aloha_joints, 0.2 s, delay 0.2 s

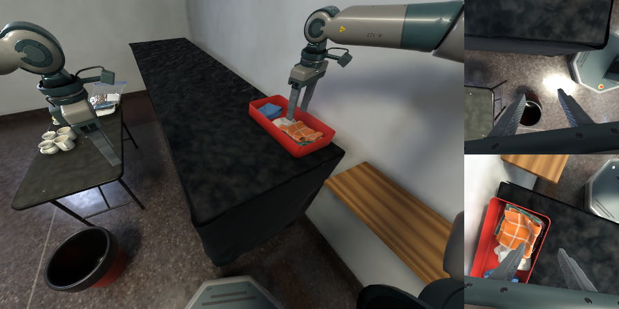R joints 118 42 -114 90 -72 86 10, 651 -300 187, 2 -4 -100, -56 83 -4, 73. L joints 130 53 -121 119 111 -82 1, 504 302 182, 0 0 -100, -83 -56 0, 72. Torso joints 546. Base. Head -6 46. Camera 135 -8 522, 69 -7 -72, -10 -100 0
[2.275, 0.933, -2.113, 2.070, 1.944, -1.431, 0.025, 0.56, 2.063, 0.725, -1.987, 1.578, -1.254, 1.504, 0.175, 0.57, 0.546, 0.000, 0.000, 0.000, -0.099, 0.799]

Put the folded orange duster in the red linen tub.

[2.298, 0.918, -2.083, 2.058, 1.978, -1.461, -0.024, 0.71, 2.108, 0.730, -1.926, 1.723, -1.210, 1.535, 0.087, 0.71, 0.546, 0.000, 0.000, 0.000, -0.100, 0.799]
